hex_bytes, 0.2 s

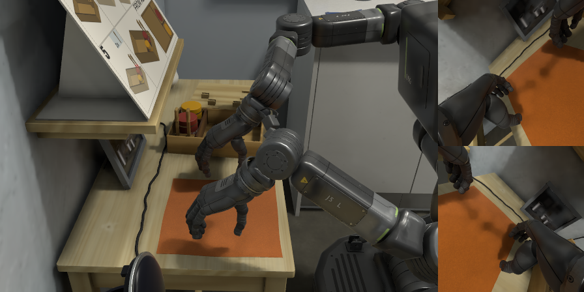R 9 590 831, 0 100 0, -100 0 -9, 60, tips 15 10 124, 21 83 125, 4 85 125, -13 85 121, -27 83 111. L 0 590 638, 0 100 0, 98 0 -19, 55, tips 15 -12 124, 21 -82 125, 4 -82 125, -12 -83 122, -27 -85 109. Base. Camera 641, 0 53 85, 100 0 0

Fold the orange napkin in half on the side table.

7FE8008827F380B8007058008348018007EC8008008008008007E98007FF7F47FC8007FC87E8008008006CB800800800800800800800800800800800800800800800800800800
